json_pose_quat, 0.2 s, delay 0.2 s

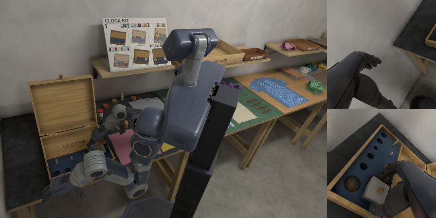R 412 14 50, 0 0 -100, 61 79 0, 59, tips 15 9 124, 24 83 125, 6 83 125, -10 41 58, -22 41 52. L 309 382 195, 1 0 -100, -91 -42 0, 96, tips 15 12 123, 21 -106 124, 4 -106 125, -13 -107 122, -28 -104 102. Base. Camera -90 742 996, 21 -78 -59, -92 -36 15
{"right": {"position": [0.412, 0.014, 0.050], "rotation": [0.001, -0.320, -0.947, 0.001], "gripper": 0.059, "thumb": [0.015, 0.009, 0.124], "index": [0.024, 0.083, 0.125], "middle": [0.006, 0.083, 0.125], "ring": [-0.010, 0.041, 0.058], "little": [-0.022, 0.041, 0.052]}, "left": {"position": [0.309, 0.382, 0.195], "rotation": [0.001, 0.843, -0.538, 0.003], "gripper": 0.096, "thumb": [0.015, 0.012, 0.123], "index": [0.021, -0.106, 0.124], "middle": [0.004, -0.106, 0.125], "ring": [-0.013, -0.107, 0.122], "little": [-0.028, -0.104, 0.102]}, "base": [0.000, 0.000, 0.000]}

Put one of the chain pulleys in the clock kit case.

{"right": {"position": [0.412, 0.014, 0.055], "gripper": 0.060, "thumb": [0.015, 0.008, 0.124], "index": [0.024, 0.084, 0.125], "middle": [0.006, 0.084, 0.125], "ring": [-0.010, 0.041, 0.063], "little": [-0.022, 0.040, 0.058]}, "left": {"position": [0.309, 0.382, 0.194]}}
